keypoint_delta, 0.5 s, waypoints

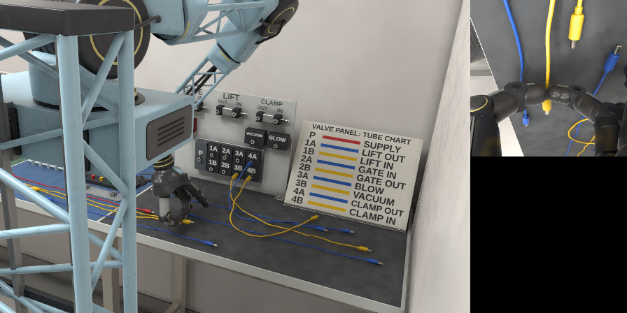R -120 649 1186, 28 96 -1, 39 -11 92, 0, tips 0 -13 158, 30 102 173, 0 7 161, -30 107 171. Camera 1528, 2 34 94, 100 -6 0

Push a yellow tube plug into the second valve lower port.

R500476500499501500499501500t500509495i500493503m500486491r500494504
